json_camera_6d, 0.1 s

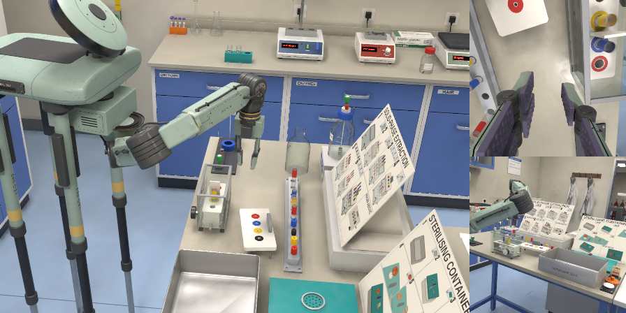R 39 11 1688, -4 87 49, -97 -15 18, 30. Base. Camera 1026, 3 -87 -49
{"arm": {"position": [0.039, 0.011, 1.688], "rotation": [-0.227, 0.471, -0.852, -0.973, -0.145, 0.179], "gripper": 0.030}, "base": [0.000, 0.000, 0.000]}

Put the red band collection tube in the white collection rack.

{"arm": {"position": [0.085, 0.000, 1.714], "rotation": [-0.188, 0.479, -0.858, -0.982, -0.120, 0.148], "gripper": 0.030}, "base": [0.000, 0.000, 0.000]}
